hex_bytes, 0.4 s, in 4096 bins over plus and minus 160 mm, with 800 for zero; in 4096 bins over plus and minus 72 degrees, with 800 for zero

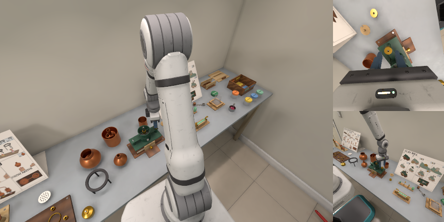R -66 647 515, 0 100 1, 15 1 -99, 36. Base. Camera 790, 0 73 69, 100 0 0

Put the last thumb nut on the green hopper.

94C78B8138068064B59AE800800800
